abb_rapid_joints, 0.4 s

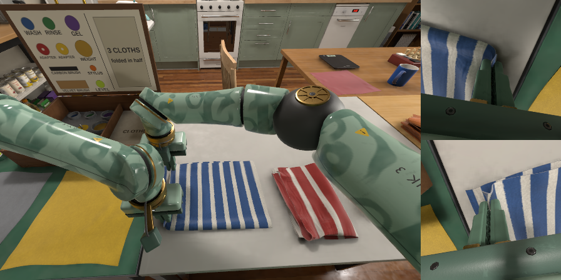R joints 107 -14 -105 61 -110 94 43, 522 119 791, 0 -2 -100, 5 -100 2, 2. L joints 117 32 -117 134 103 -78 127, 376 111 782, 2 -4 -100, -6 100 -4, 3. Torso joints 184. Base. Head 0 46. Camera 220 0 1216, 70 0 -72, 0 -100 0
T_ROB_R: MoveAbsJ [107.1,-13.7,-104.6,61.2,-110.2,93.9,42.6], vmax, fine, tool0;
T_ROB_R: g_MoveTo 2.3;
T_ROB_L: MoveAbsJ [117.0,32.5,-116.9,133.9,102.5,-78.5,127.1], vmax, fine, tool0;
T_ROB_L: g_MoveTo 2.6;
Set_torso [183.7];
Set_base [0.0,0.0,0.0];
Set_head [0.0,45.8];

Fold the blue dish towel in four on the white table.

T_ROB_R: MoveAbsJ [107.0,-14.4,-105.1,60.4,-110.5,93.9,42.6], vmax, fine, tool0;
T_ROB_R: g_MoveTo 0.0;
T_ROB_L: MoveAbsJ [116.3,33.0,-117.1,134.0,101.5,-78.2,126.5], vmax, fine, tool0;
T_ROB_L: g_MoveTo 0.0;
